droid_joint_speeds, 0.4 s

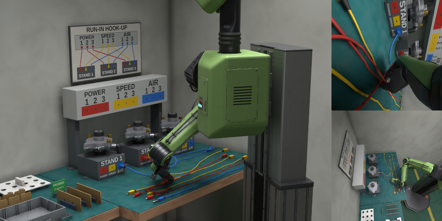R joints -46 53 112 -98 80, 94 -526 15, -63 -28 -72, 41 -91 0, 1, tips 14 35 124, 16 57 126, 7 44 68, -10 40 61. Torso joints 713. Base. Camera 618 1429 733, -25 -95 -21, -97 26 -1

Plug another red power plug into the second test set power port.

[0.03, 0.16, 0.27, -0.35, -0.08, 1.00, -0.003, -0.027, 0.014, -0.006, 0.026, 0.015, 0.000, 0.000, -0.010, 0.000, 0.003, -0.007, 0.000, 0.000, 0.000, 0.000]
